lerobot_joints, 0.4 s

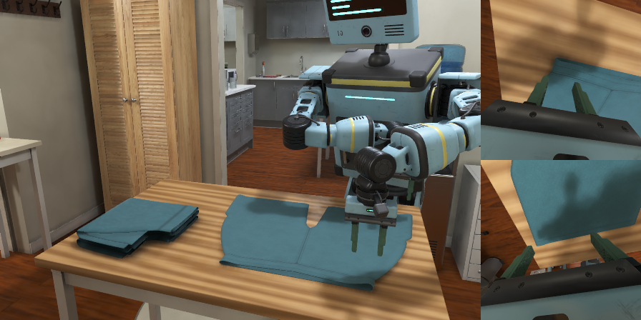R joints 94 -11 -96 108 79 -92 101, 208 115 91, -8 -4 -100, 33 -94 1, 110. L joints 111 24 -106 65 -84 76 -121, 613 196 97, 0 0 -100, 33 -94 0, 47. Torso joints 452. Base. Camera 1426 471 551, -75 -61 -28, -63 78 -1
{"right_j1.pos": 94.0, "right_j2.pos": -11.2, "right_j3.pos": -96.1, "right_j4.pos": 108.3, "right_j5.pos": 78.5, "right_j6.pos": -92.1, "right_j7.pos": 100.7, "right_grip.pos": 100, "left_j1.pos": 110.6, "left_j2.pos": 24.3, "left_j3.pos": -105.6, "left_j4.pos": 64.8, "left_j5.pos": -83.9, "left_j6.pos": 75.5, "left_j7.pos": -120.7, "left_grip.pos": 43, "t1.pos": 452.2, "forward.pos": 0.0, "left.pos": 0.0, "turn_left.pos": 0.0}

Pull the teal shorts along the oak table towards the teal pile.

{"right_j1.pos": 92.2, "right_j2.pos": -15.0, "right_j3.pos": -99.3, "right_j4.pos": 106.4, "right_j5.pos": 74.3, "right_j6.pos": -90.7, "right_j7.pos": 103.1, "right_grip.pos": 62, "left_j1.pos": 108.5, "left_j2.pos": 23.0, "left_j3.pos": -105.8, "left_j4.pos": 62.2, "left_j5.pos": -84.5, "left_j6.pos": 74.1, "left_j7.pos": -121.7, "left_grip.pos": 43, "t1.pos": 452.1, "forward.pos": -0.2, "left.pos": 0.0, "turn_left.pos": 0.0}
